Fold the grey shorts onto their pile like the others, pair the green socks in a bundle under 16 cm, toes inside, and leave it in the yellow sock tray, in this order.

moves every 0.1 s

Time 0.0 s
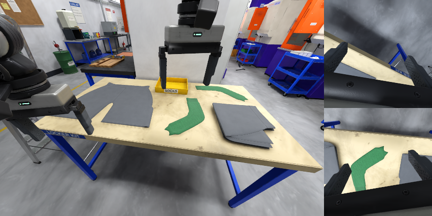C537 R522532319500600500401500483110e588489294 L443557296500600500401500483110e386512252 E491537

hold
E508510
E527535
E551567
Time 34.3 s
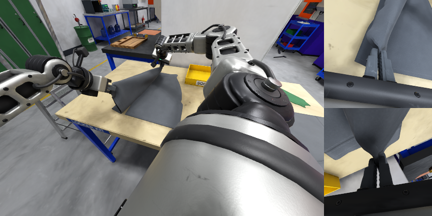C546 R505583438501577564407476530007e553526351 L452568346522572566595500470004e424534240 E443546

R496500500 L497500499500499500500 B500500498
R497500500 L499500498 B500500497
R497500499 L498500498 B501500495
R496500499501499500500 L497500498 B501500493
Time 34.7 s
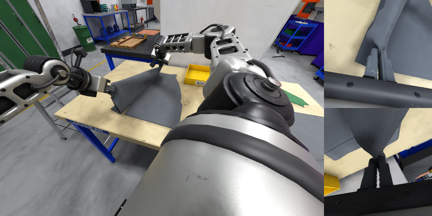C546 R504583437500577564407476529007e552526351 L451568346521572567596500471004e423534239 E443546

R495500499 L498499497500499500500 B502500492
R493500499500499500500 L497499495 B502500491
R490500499500498500500 L495500495500498500500 B502500489
R489500498500498500500 L494500494 B502500488
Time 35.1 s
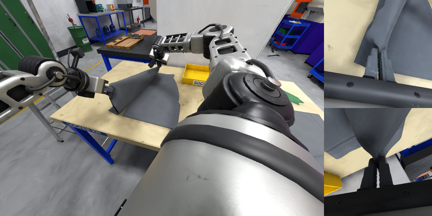C546 R501583437499577564407476527007e551526351 L450568344519572567596500473004e422534237 E443546

R487500497500498500500 L494500494501498500500 B503500486
R484500497500498500500 L492500493500497500500 B503500485
R483500497500497500500 L492500492500497500500 B503500484
R482499497500497500500 L492499491500498500500 B503500483
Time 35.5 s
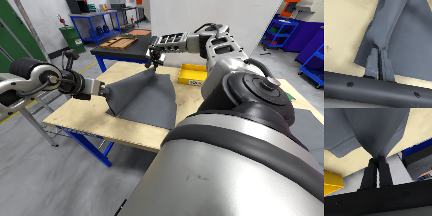C546 R494583435496577564406476523007e547525352 L447568341517571568597500476004e419533234 E443546

R481499496500497500500 L490500490500497500500 B504500482
R478500495501497500500 L489500489500497500500 B504500481
R477500495501497500500 L489500489500497499500 B504500480
R476500494500496500500 L489500488500496500500 B504500479
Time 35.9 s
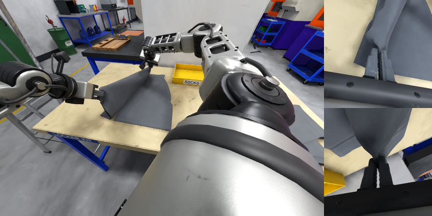C546 R485583433493577564405476519007e542525352 L442568337514571569598499481004e415533230 E443546

R476500494500496500500 L489500487500496500500 B505500478
R474500493500496500500 L488500487500496500500 B505500478
R473500492500496500500e482496501 L487500486500496500500 B505500477
R473500491500495500500 L487499485500496500500 B504500477
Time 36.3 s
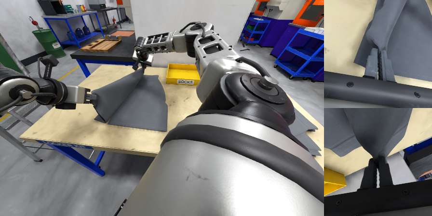C546 R475583430490577563404476514007e536524353 L438569332510571569599500486004e411533225 E443546

R473499491501495500500 L488499485500496500500 B504500476
R472500490500496500500 L488500484500495500500 B505500476
R471500489500496500500 L487500484500495500500 B505499475
R470500488500495500500 L487500483500495500500 B505499475
